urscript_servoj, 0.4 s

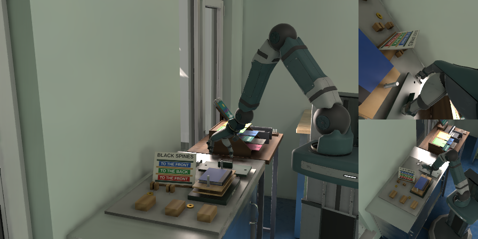R joints 98 31 126 -21 -27, -11 -508 136, -30 -12 -95, 24 -97 5, 85, tips 16 -3 124, 21 95 127, 4 98 125. Torso joints 792. Base. Camera 1311 467 667, -71 -66 -22, -68 74 -2
servoj([1.7056, 0.5479, 2.1999, -0.3628, -0.4781])
rq_move(30)
set_thumb([0.016, -0.003, 0.124])
set_index([0.021, 0.095, 0.127])
set_middle([0.004, 0.098, 0.125])
set_torso([0.792])
set_base([0.000, 0.000, 0.0000])

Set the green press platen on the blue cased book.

servoj([1.8056, 0.6694, 2.0846, -0.4297, -0.7791])
rq_move(44)
set_thumb([0.015, 0.000, 0.125])
set_index([0.022, 0.100, 0.125])
set_middle([0.004, 0.096, 0.125])
set_base([0.000, 0.000, 0.0001])
